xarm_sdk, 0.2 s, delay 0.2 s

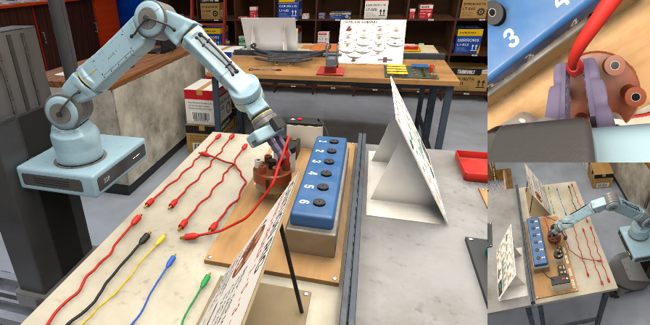R 762 -51 143, 62 -28 -74, -42 -91 0, 14. Base. Camera 943 -998 575, -27 86 -43, 96 29 -3
arm.set_servo_cartesian([762.0, -51.2, 142.8, -179.8, -42.6, -24.7])
arm.set_gripper_position(161)
base.move(0.0, 0.0, 0.0)

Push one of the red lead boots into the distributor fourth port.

arm.set_servo_cartesian([761.2, -51.8, 145.8, -179.9, -42.7, -24.7])
arm.set_gripper_position(338)
base.move(-0.2, 0.0, 0.0)
